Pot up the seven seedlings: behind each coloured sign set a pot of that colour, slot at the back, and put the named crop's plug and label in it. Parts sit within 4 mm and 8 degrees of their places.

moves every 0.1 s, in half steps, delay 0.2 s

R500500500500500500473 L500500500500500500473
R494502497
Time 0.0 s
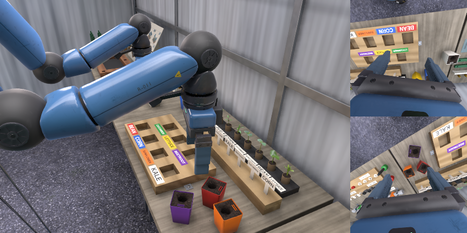C530 R512592363500600500488500599094e439551337 L471602477500600500489500599094e403567442

R483506492500502500500
R461518483500508500500
R440528474500510500500
R425536466500512500500
R416540461500514500500
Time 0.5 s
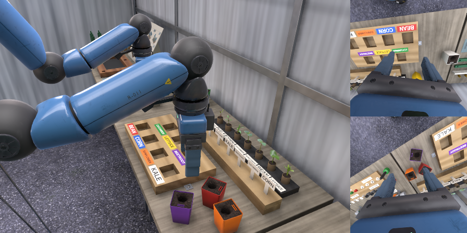C530 R504596360500600500493500600067e431558334 L471602477500600500489500599067e403567442

R410544460500516500500
R410544462500516500500
R412544462500516502500
R414544462500516502500
R412544460498514500500
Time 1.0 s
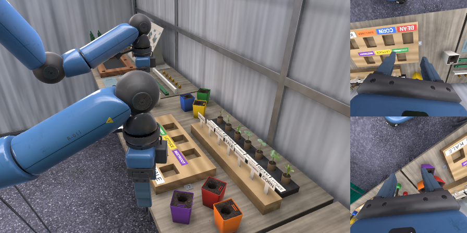C530 R480607349500600500508499600067e407572325 L471602477500600500489500599067e403567442

R410544460498514500500
R410544462500516502500
R412544462500516502500
R416542461500514500500
R422538464500514500500
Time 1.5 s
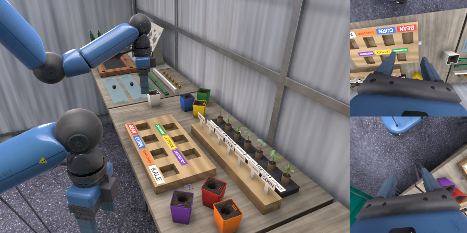C530 R456620337500600500522500598067e381577316 L471602477500600500489500599067e403567442

R440528474500510500500
R461518483498506500500
R481510491
R494504497500502500500
hold
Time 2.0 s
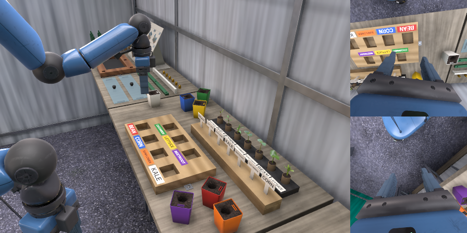C530 R442627331500600500530500595067e365576312 L471602477500600500489500599067e403567442

hold
hold
B501500500
B505501501
B510503503
B515505505
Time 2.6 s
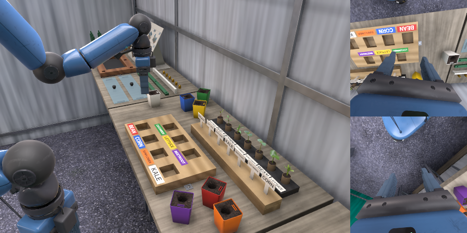C530 R442627331500600500531500595067e365576312 L471602477500600500489500599067e404567442

B520506506
B524507506
B527509507
B530510509
B533510510
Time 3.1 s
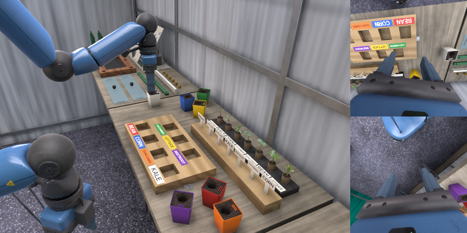C530 R453627337500600500529500596067e377576318 L479602484500600500487500599067e413567448

B535510510
B536511510
B537512510
B537512510
B536511510
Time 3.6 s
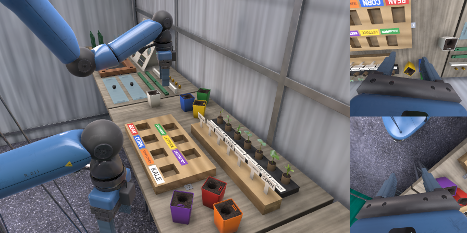C530 R472627349500600500525500597067e398576327 L492602497500600500483500599067e429567459

L498498500 B535511510
B533510510
B531510509
B527508508
B524507507
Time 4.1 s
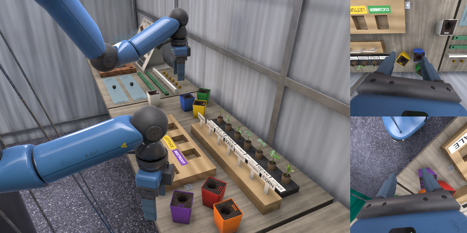C530 R491627362500600500521500598067e417576337 L506602511500600500479500598067e443567470

B520506506
B516505504
B511503503
B506502502
hold
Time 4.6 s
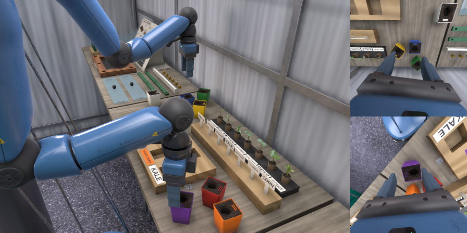C530 R502627370500600500519500598067e428576342 L514602519500600500477500597067e451567476

hold
hold
hold
hold
hold
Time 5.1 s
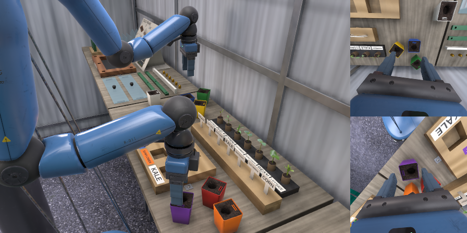C530 R502627371500600500519500598067e428576343 L514601520500600500477500597067e451567476

L507508505500494498500
L512516512501484494500
L523528523505470489500
L533540532506458485500
L542550541510448482500
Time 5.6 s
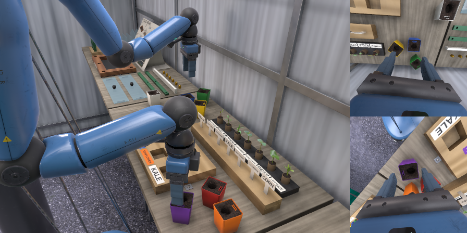C530 R503627371500600500519500598067e428576343 L516604522503600501468500595067e451567477

L547556548512442482500
L547558550514442482500
L545558550516442484500
L541552545518446485500
L536544539516452488500
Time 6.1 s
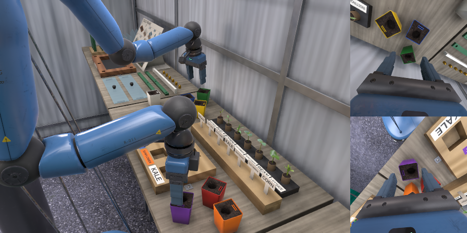C530 R503627371500600500519500598067e428576343 L527619534514598516426500567067e455565479

L524532529513466492500
L517518518507480495500
L507506509504490497500
L502500502
hold
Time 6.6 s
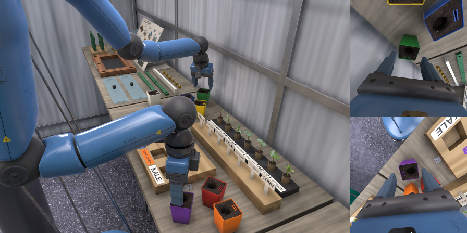C530 R503627371500600500519500598067e428576343 L535629542513594531408500539067e460561481

hold
hold
hold
R504510499
R508524501
